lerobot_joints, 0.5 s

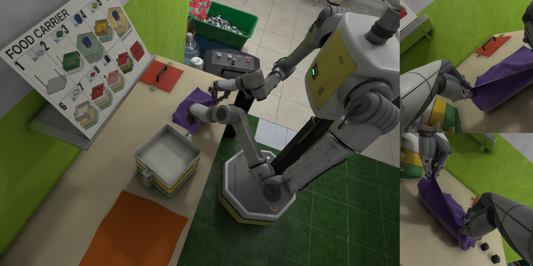R joints 1 22 -50 124 -28 -82 60, 468 -126 916, 21 -2 -98, 97 -10 21, 0, tips 16 38 134, 26 53 135, 6 52 135, -11 51 132. L joints 23 27 -52 113 5 -62 40, 574 32 930, 18 -11 -98, -86 47 -21, 0, tips 17 -42 136, 25 -55 136, 6 -51 135, -11 -51 131. Torso joints 862. Base. Camera 616 692 1817, -7 -55 -83, -99 -7 14
{"right_j1.pos": 1.3, "right_j2.pos": 21.9, "right_j3.pos": -50.5, "right_j4.pos": 123.6, "right_j5.pos": -27.5, "right_j6.pos": -81.8, "right_j7.pos": 60.0, "right_grip.pos": 0, "right_thumb_x.pos": 16.4, "right_thumb_y.pos": 37.7, "right_thumb_z.pos": 134.3, "right_index_x.pos": 26.5, "right_index_y.pos": 53.1, "right_index_z.pos": 135.3, "right_middle_x.pos": 6.5, "right_middle_y.pos": 52.2, "right_middle_z.pos": 135.3, "right_ring_x.pos": -11.4, "right_ring_y.pos": 51.3, "right_ring_z.pos": 131.7, "left_j1.pos": 22.7, "left_j2.pos": 26.7, "left_j3.pos": -52.2, "left_j4.pos": 112.7, "left_j5.pos": 5.1, "left_j6.pos": -61.9, "left_j7.pos": 40.2, "left_grip.pos": 0, "left_thumb_x.pos": 17.0, "left_thumb_y.pos": -42.1, "left_thumb_z.pos": 135.9, "left_index_x.pos": 24.7, "left_index_y.pos": -55.5, "left_index_z.pos": 136.1, "left_middle_x.pos": 6.1, "left_middle_y.pos": -51.4, "left_middle_z.pos": 134.9, "left_ring_x.pos": -11.4, "left_ring_y.pos": -51.3, "left_ring_z.pos": 131.2, "t1.pos": 862.3, "forward.pos": 0.0, "left.pos": 0.0, "turn_left.pos": 0.0}

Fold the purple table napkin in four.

{"right_j1.pos": 2.9, "right_j2.pos": 26.9, "right_j3.pos": -46.5, "right_j4.pos": 118.9, "right_j5.pos": -21.1, "right_j6.pos": -73.4, "right_j7.pos": 60.3, "right_grip.pos": 0, "right_thumb_x.pos": 18.2, "right_thumb_y.pos": 56.9, "right_thumb_z.pos": 127.8, "right_index_x.pos": 22.3, "right_index_y.pos": 41.7, "right_index_z.pos": 130.5, "right_middle_x.pos": 5.9, "right_middle_y.pos": 46.4, "right_middle_z.pos": 132.3, "right_ring_x.pos": -11.4, "right_ring_y.pos": 51.2, "right_ring_z.pos": 131.7, "left_j1.pos": 26.6, "left_j2.pos": 20.8, "left_j3.pos": -52.9, "left_j4.pos": 100.4, "left_j5.pos": 3.4, "left_j6.pos": -57.8, "left_j7.pos": 41.7, "left_grip.pos": 0, "left_thumb_x.pos": 19.9, "left_thumb_y.pos": -64.7, "left_thumb_z.pos": 127.8, "left_index_x.pos": 22.6, "left_index_y.pos": -42.1, "left_index_z.pos": 130.3, "left_middle_x.pos": 5.7, "left_middle_y.pos": -45.6, "left_middle_z.pos": 132.2, "left_ring_x.pos": -11.4, "left_ring_y.pos": -51.2, "left_ring_z.pos": 131.2, "t1.pos": 862.3, "forward.pos": 0.1, "left.pos": 0.1, "turn_left.pos": 0.0}
